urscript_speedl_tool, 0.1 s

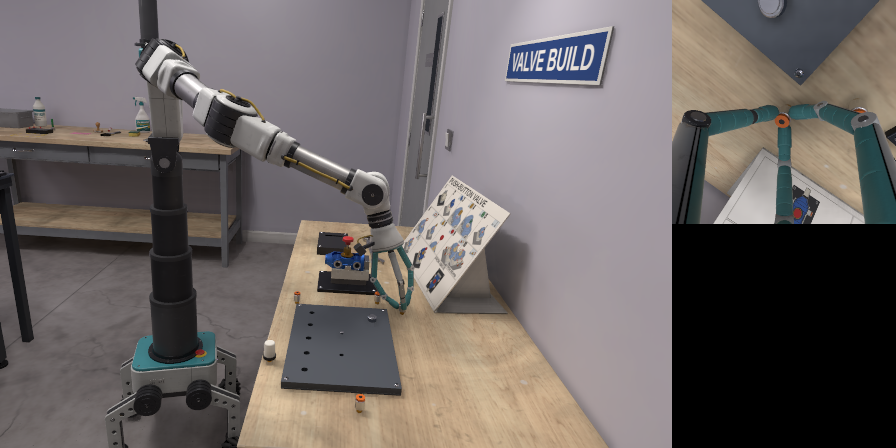R 193 523 1017, 32 94 -14, -10 17 98, 13, tips 0 -13 199, 11 6 199, -10 7 199. Base. Camera 1431, 2 31 95, 100 -6 0

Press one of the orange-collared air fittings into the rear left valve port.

speedl(in_tool([-0.019, 0.009, -0.091, 0.08, 0.07, -0.22]), a=5)
rq_move(255)
set_thumb([0.000, 0.000, 0.000])
set_index([0.000, 0.000, 0.000])
set_middle([0.000, 0.000, 0.000])
set_base([0.000, 0.000, 0.00])
